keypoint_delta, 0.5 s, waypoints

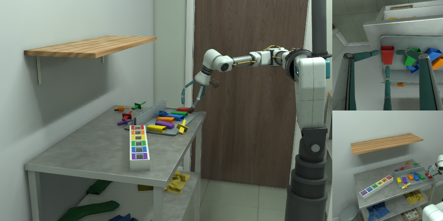R 130 522 1976, -39 91 14, -72 -21 -67, 58, tips 0 -36 199, 31 18 199, -31 18 199. Base. Camera 567, 0 27 96, 100 -1 0

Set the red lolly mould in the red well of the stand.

R498513501503501502496498496t500500500i500500500m500500500 B500500500
